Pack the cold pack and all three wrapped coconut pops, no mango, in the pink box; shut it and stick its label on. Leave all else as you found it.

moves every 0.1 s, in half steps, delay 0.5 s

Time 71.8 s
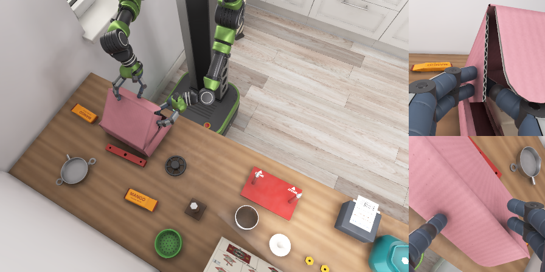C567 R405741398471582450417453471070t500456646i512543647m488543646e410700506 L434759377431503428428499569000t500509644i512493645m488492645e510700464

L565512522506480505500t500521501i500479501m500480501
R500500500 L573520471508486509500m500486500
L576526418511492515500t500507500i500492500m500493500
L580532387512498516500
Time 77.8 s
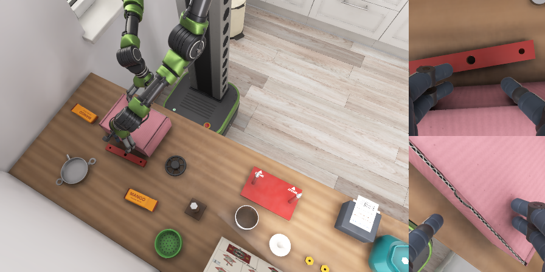C567 R409771408472585455415456470079t500452646i512547647m488549647e410700513 L394773356484595474423504564055t500537645i512465646m488465646e472686417

R503490505 L500486500t500492500i500507500m500507500
R505476507 L501474498t500499500i500501500m500501500
R506458511 L504452495498500499500t500495499i500504500m500504500
R506444511m500500499 L512438492498502499500t500491498i500507499m500507499
R506444511m500504500 L533434492494504498500t500497500i500503500m500503500
R506452508m500505500 L562440493493508496500t500496500i500505500m500504500
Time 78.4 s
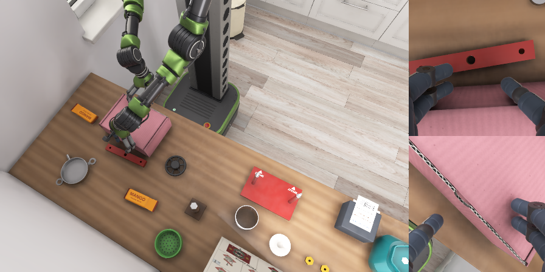C567 R409771408472585455415456470079t500452646i512547647m488548647e410700513 L394773356484595474423504564054t500537645i512465646m488465646e471686417

R505468507 L599458496488512495500t500501501i500500501m500500501
Rm500502500 L630476496485516495500t500496500i500503500m500503500
R503492503 L652492499484518494500t500498500i500503500
Rm500501500 L662498500482520493500t500498500
